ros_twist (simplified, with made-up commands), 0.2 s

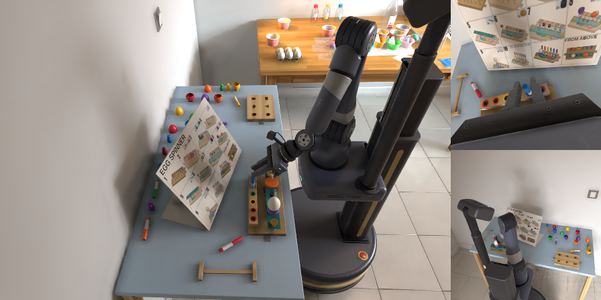R 369 179 126, 75 1 -66, 1 -100 0, 22. Base. Camera 395 920 957, 7 -71 -70, -100 -6 -5

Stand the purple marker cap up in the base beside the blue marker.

twist: {linear: {x: 0.047, y: -0.127, z: 0.094}, angular: {x: -0.02, y: 0.18, z: 0.02}}
gripper: {position: 0.022}
cmd_vel: {linear: {x: 0.000, y: 0.000}, angular: {z: 0.00}}
